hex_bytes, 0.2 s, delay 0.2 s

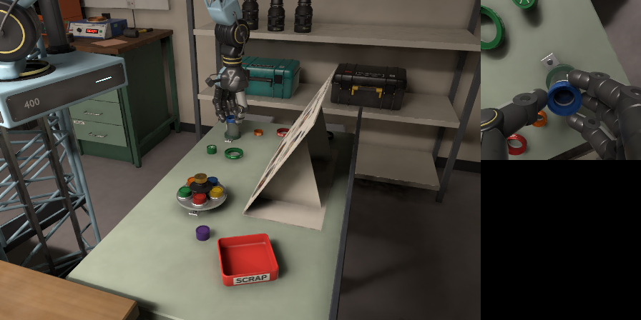R -28 475 1154, -1 100 0, -58 0 81, 39, tips 0 -28 175, 30 17 175, 0 34 179, -30 18 175. Camera 553, 0 49 87, 100 1 0

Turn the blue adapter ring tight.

8078068007FC812D1AD82800800800800800800800800800800800800
